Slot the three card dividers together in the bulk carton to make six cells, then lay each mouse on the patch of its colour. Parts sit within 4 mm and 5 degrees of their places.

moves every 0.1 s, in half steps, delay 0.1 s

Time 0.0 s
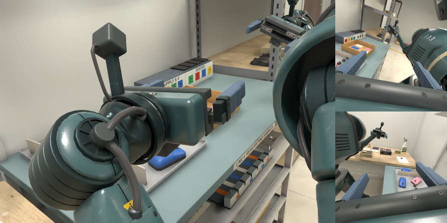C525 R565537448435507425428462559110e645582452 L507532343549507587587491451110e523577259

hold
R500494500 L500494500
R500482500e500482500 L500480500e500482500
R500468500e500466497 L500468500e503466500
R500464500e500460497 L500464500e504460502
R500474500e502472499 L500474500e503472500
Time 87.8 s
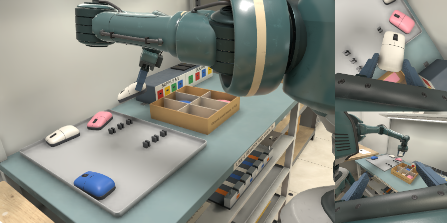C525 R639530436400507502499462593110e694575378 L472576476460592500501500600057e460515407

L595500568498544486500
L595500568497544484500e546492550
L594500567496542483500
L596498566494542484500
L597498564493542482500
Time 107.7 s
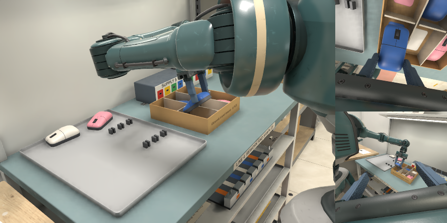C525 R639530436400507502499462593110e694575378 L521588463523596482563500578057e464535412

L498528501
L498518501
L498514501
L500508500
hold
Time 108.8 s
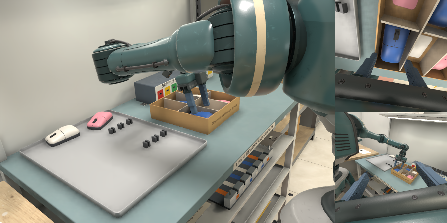C525 R639530436400507502499462593110e694575378 L520596463523596482563500578066e465538411

L500492500
L500478500
L500460500
L499444498
L500440500
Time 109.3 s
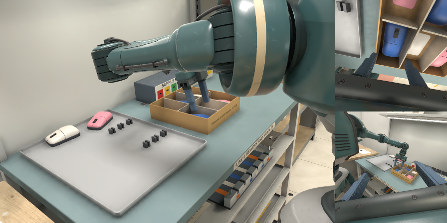C525 R639530436400507502499462593110e694575378 L520590463523596482563500578066e464535412

L500450500
L500468500
L500486500
hold
hold
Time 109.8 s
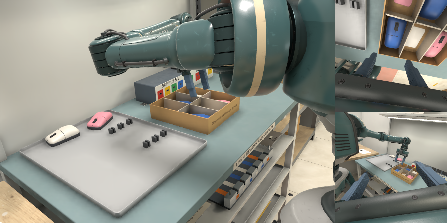C525 R639530436400507502499462593110e694575378 L520581464523596482563500578066e464533412

L476500500501498502506
L448500497503494503500
L418502497508484512500
L401502498514474520500
L394502499516466525500
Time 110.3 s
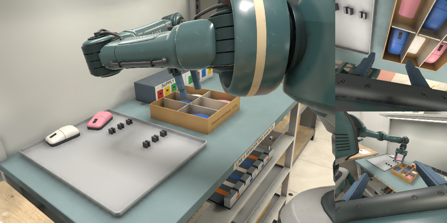C525 R639530436400507502499462593110e694575378 L511581463520597486559500581072e460531407

L394500499518460527500
L394502499516458525500
L392500497517456523500
L391500496515456521500
L390500494513456521500
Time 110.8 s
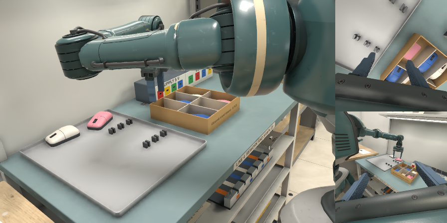C525 R639530436400507502499462593110e694575378 L482581463499600504527496596072e452527392

L390500494510456521500
L390498494508456519500
L389498493507456518500
L389498493504456517500
L390500492502454517500e500496503
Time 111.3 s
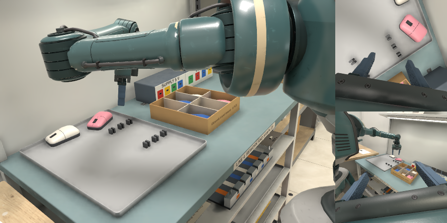C525 R639530436400507502499462593110e694575378 L453581461478597509489489599072e449525383

L390500492499454517500e502494511
L390500489497456518500
L392504487494456518500
L395516488492460518500
L402528490492466515500
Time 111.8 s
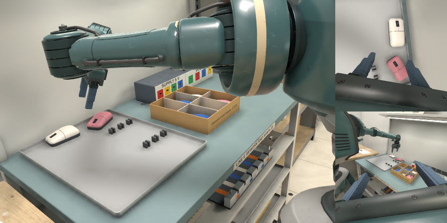C525 R639530436400507502499462593110e694575378 L424581458462592495452485587072e450525386

L428542493493478511500
L459546495497490505500
L484532500500498503500
hold
hold
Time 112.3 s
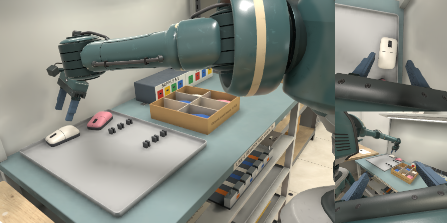C525 R639530436400507502499462593110e694575378 L408590456457589483439485577072e453529394

hold
hold
L500500500
L497506497
L491520492500498500500
L484534487
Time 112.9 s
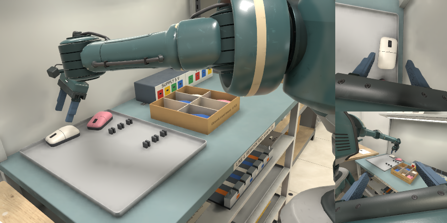C525 R639530436400507502499462593110e694575378 L408591456457589484439484578072e453529394

L480542483
L483542483
L488538489
L496534498
L500532500498500501500
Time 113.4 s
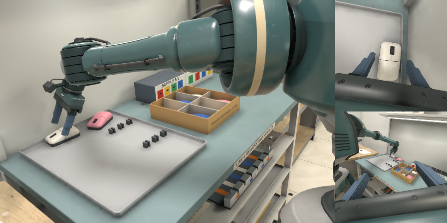C525 R639530436400507502499462593110e694575378 L404601453457589483438484577072e454532394

L505524496498498501500
L511514488499498498500
L517504483496498495500
L520500480495496494500
L523500478492496494500
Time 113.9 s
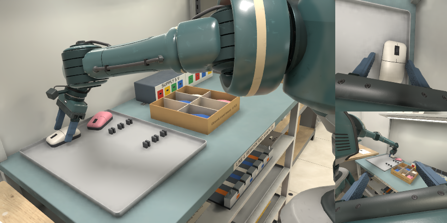C525 R639530436400507502499462593110e694575378 L407605450458589480437487576072e454534394

L525500474492494494500
L526502475492494491500
L523502478492494491500
L517500486
L508498493
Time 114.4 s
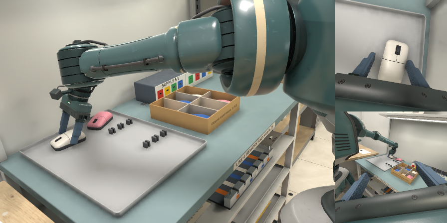C525 R639530436400507502499462593110e694575378 L412606444465590473433496574072e453533391

L503500497499500498500
L500500500
hold
hold
L500500506500502500500
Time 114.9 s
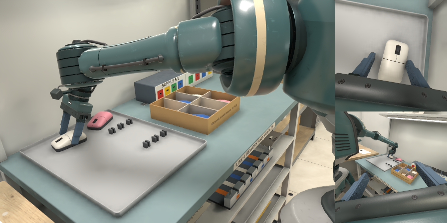C525 R639530436400507502499462593110e694575378 L413605444466590472433497574072e453533390

L502502511497504500500
L506502516497504500500
L510502518497504500500
L513504518497504500500
L516504518
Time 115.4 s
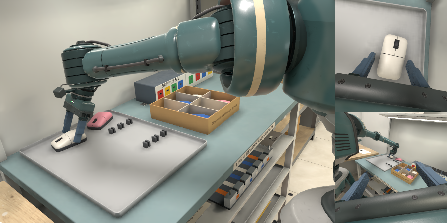C525 R639530436400507502499462593110e694575378 L415606448465589471435499576072e454534395

L514504517497502500500
L510502512
L508502506500502500500
hold
hold
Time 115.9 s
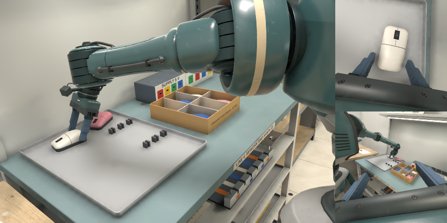C525 R639530436400507502499462593110e694575378 L418607450465589471436500577072e456535397

L500500500500500500496
hold
L500500500500500500496
hold
L500500500500500500496
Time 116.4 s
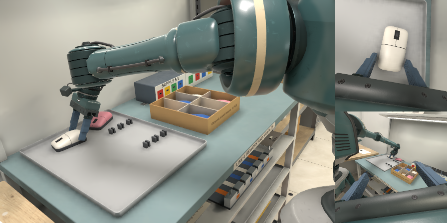C525 R639530436400507502499462593110e694575378 L418607450465589471436500577064e455535397

hold
L500500500500500500496
hold
L500500500500500500496
hold
L500500500500500500496
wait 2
L500490500
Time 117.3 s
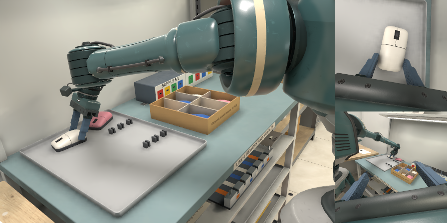C525 R639530436400507502499462593110e694575378 L418607450465589471436500577057e455535397

L500474500
L500444500
L506420500500502500500
L522406505500510500500
L545406509499518498500
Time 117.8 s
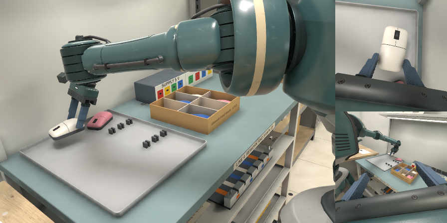C525 R639530436400507502499462593110e694575378 L418594451464589472437499578057e454531394

L570422517500528497500
L588440522500536497500
L600460528502540496500
L604474529502540493500e500488503
L610486530502540490500
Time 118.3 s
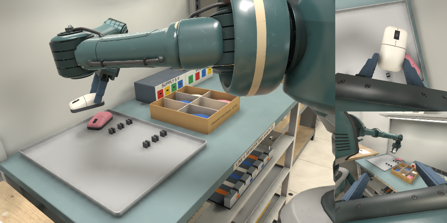C525 R639530436400507502499462593110e694575378 L439577456460590484463499593057e452526390

L611492531502542487500
L613498530503542485500
L611500528501540483500
L611502528500540482500
L614502529500542479500
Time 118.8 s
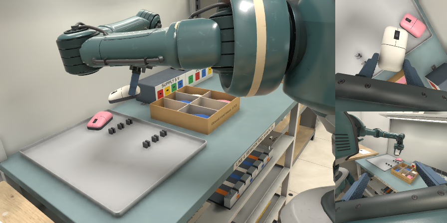C525 R639530436400507502499462593110e694575378 L468575464469595500499500600057e453526395

L614502526499542477500
L611500526496540477500
L611500526494540474500
L612500523491540474500
L613500522489540472500
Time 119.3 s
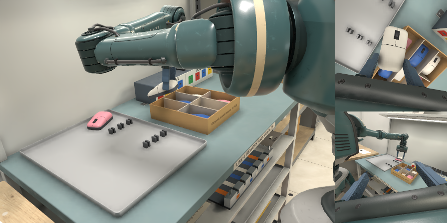C525 R639530436400507502499462593110e694575378 L498576471492600504535500594057e459529406

L612500520487538472500e545504559
L610500521486532475500e551504559
L608500521489528481500e558510558
L588506517492518488500
L563512512495508494500
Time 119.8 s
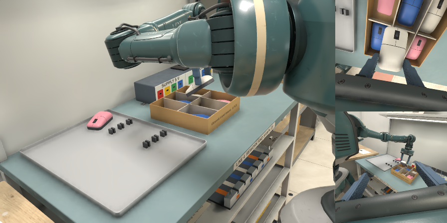C525 R639529436400507502499462593110e694575378 L527576476513599492562499579057e472531421

L532510507
L511504504
L500500500502500499500
hold
hold
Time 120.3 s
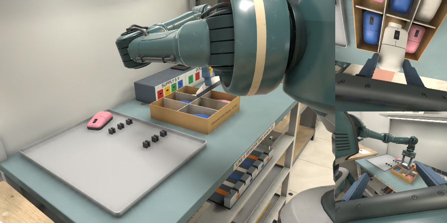C525 R639530436400507502499462593110e694574378 L533578477515598490563498578057e477533425

L498510501501500504500
L497524503502500506500
L497540503
L496550501501500502500
L496556501
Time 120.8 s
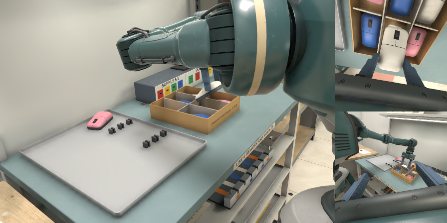C525 R639530436400507502499462593110e694574378 L532584478512599491563499578057e477534425

L497554503
L500542503
L498528501
L498518501
L500514500
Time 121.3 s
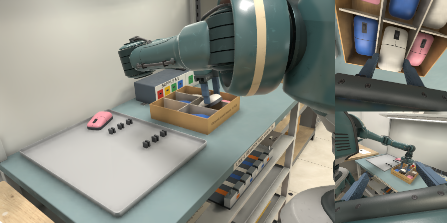C525 R639530436400507502499462593110e694574378 L532595478512599491563499578057e478539424

L500508500
hold
hold
L500500500500500500510
L500500500500500500509
hold
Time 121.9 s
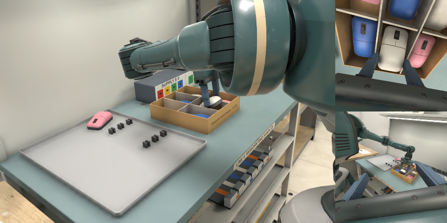C525 R639530436400507502499462593110e694574378 L532596478512599491563499578059e478540424

hold
L500498500
L500486500
L500468500
L502450499
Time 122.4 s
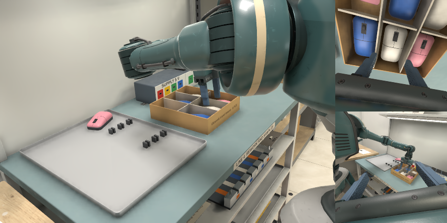C525 R639530436400507502499462593110e694574378 L532594478512599491563499578066e478539424

L500440500
L500446500
L500458500
L499478498
L500492500
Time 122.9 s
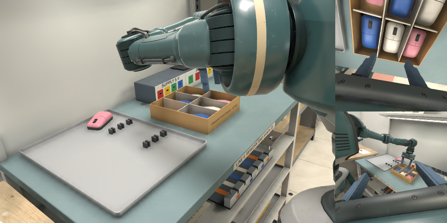C525 R639530436400507502499462593110e694574378 L532582478512599492563499578066e477534425

hold
L500500500
L496500498500500500497
L475500498501502502500
L451500498504504502500
L425500496510512505500
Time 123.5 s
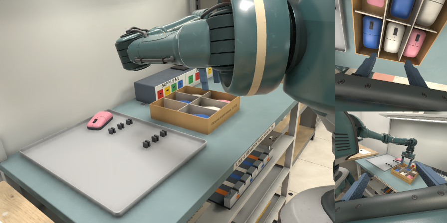C525 R639530436400507502499462593110e694574378 L530581478511599492564499577066e476534424

L411500495518520508500
L411500495522524510500
L415500496520528512500
L416500498520530512500
L416500498519530513500
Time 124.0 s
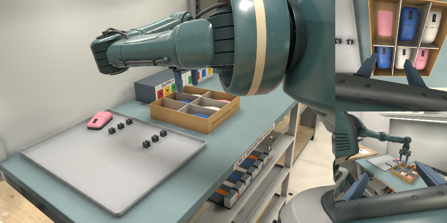C525 R639530436400507502499462593110e694574378 L509581477504600505576493564063e464532412

L415500496519528513500
L414498495518530511500
L411498495516532510500
L410500496515532511500
L410500496513532510500
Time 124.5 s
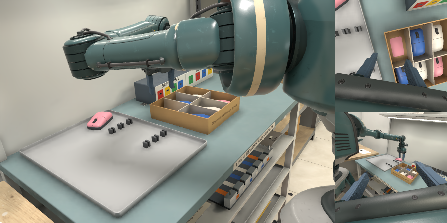C525 R639530436400507502499462593110e694574378 L486581476498598521592493539063e454529396

L408498494511532509500
L407498493511532509500
L407498493509534508500
L407500493508534506500
L405498494508534506500
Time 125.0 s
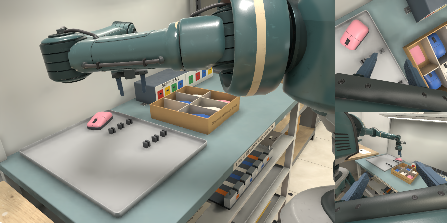C525 R639530436400507502499462593110e694574378 L462581474499595532599498510063e449526382

L407502493507536505500
L407506493505536503500
L407518493504532502500
L411530492503528500500
L434542493501520502500
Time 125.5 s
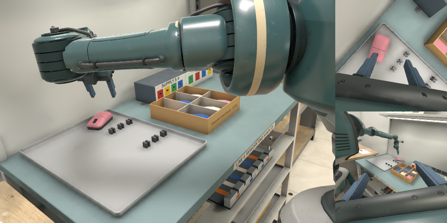C525 R639530436400507502499462593110e694574378 L437582472507593536598500480063e449525379

L462546496
L486532499498504501500
L496512501
hold
hold
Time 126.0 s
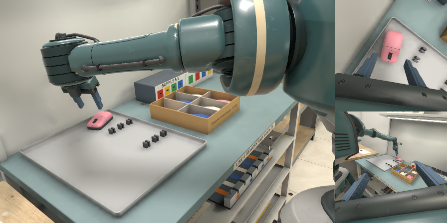C525 R639530436400507502499462593110e694574378 L428591471511593535595500470063e450528383

L506506513
L511514528e508504525
L513532539503502500500
L511544541503504500500
L508554525
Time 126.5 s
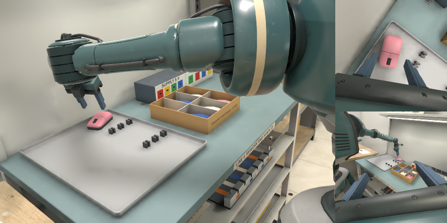C525 R639530436400507502499462593110e694575378 L429594476511593536595501470063e451529388

L505550512
L500542503
L500534503
L498524501
L500514500
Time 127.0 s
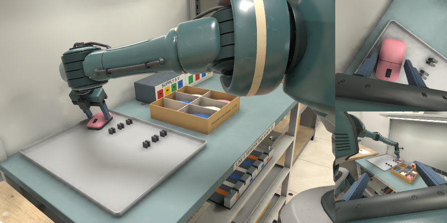C525 R639530436400507502499462593110e694575378 L430607480512593536595500469063e454535394

L500506500
hold
hold
L499500498500500500496
hold
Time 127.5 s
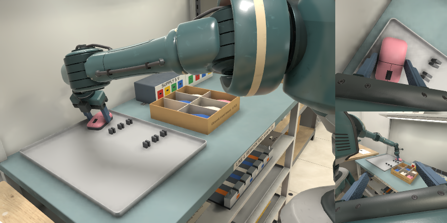C525 R639530436400507502499462593110e694575378 L430608480512593536595500469063e455536394

L500500500500500500496
hold
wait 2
L500492500500500500496
L503482497500502500500
L517468486500510500500
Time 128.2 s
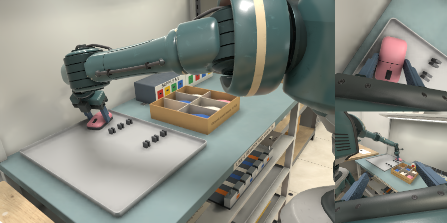C525 R639530436400507502499462593110e694575378 L430608480512593536595500468058e455536394

L532460475500522500500
L541470468500538500500
L547486465500550500500
L550498463500556500500
L550500463500556500500
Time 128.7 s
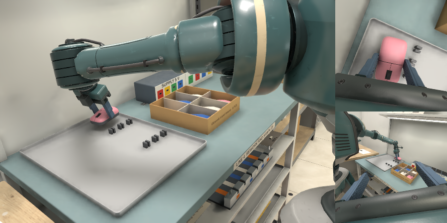C525 R639530436400507502499462593110e694575378 L440601473521593531581501442058e451531385

L548500461498556501500
L547502462498556501500
L546502461500556500500
L546502461499556498500
L546502461498556501500
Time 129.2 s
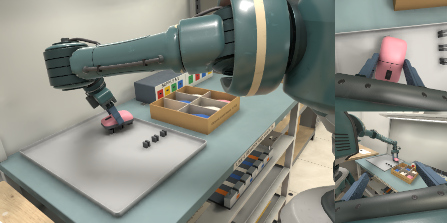C525 R639530436400507502499462593110e694575378 L452601462534593517542501409058e450530382

L544504462498558501500
L543508461500556500500
L543512464499552498500
L534522469500540500500
L526528478500528500500
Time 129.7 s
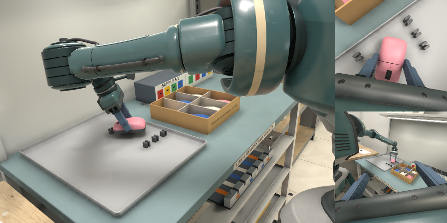C525 R639530436400507502499462593110e694575378 L463603453538593498494500400058e450530382

L515526487
L506516495
L500510500500500500500
L498510501
hold
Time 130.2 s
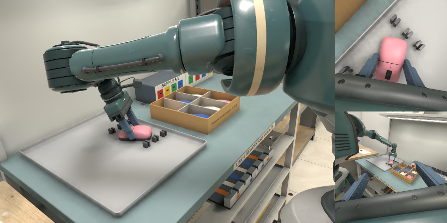C525 R639530436400507502499462593110e694574378 L466608450538592495485500401058e450532382

hold
hold
L500508500501500502512
hold
hold
L500500503
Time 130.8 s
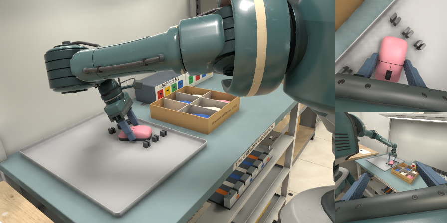C525 R639530436400507502499462593110e694575378 L466608450537593494485500401066e450532382

L501490502
L500478500
L500462500
L500448500
L500446500
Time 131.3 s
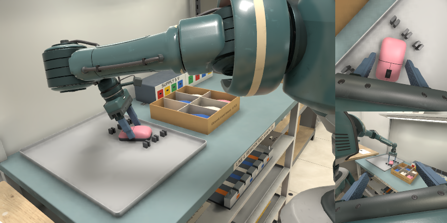C525 R639530436400507502499462593110e694575378 L466604450537593495485500401070e450530381

L502456499
L499470498499500498500
hold
hold
L501500502
